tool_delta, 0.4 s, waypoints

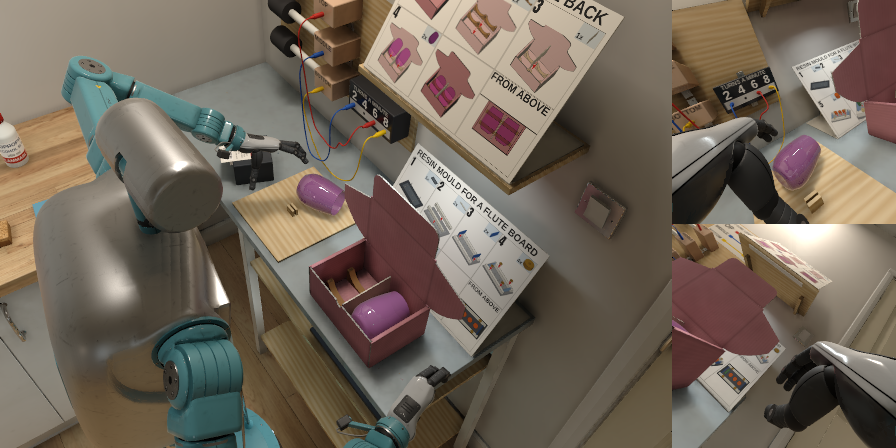R 207 1068 539, 53 64 55, 45 -77 46, 32, tips 15 23 124, 21 70 125, 4 70 125. L -125 1062 1118, 36 90 -25, -87 23 -43, 96, tips 15 29 113, 21 -122 114, 4 -123 114. Base. Camera 1204, 1 74 67, 100 -2 0

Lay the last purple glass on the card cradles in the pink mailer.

R500500500500500500501t500500500i500500500m500500500 L507501502488485529500t500500499m500501500 B500500500
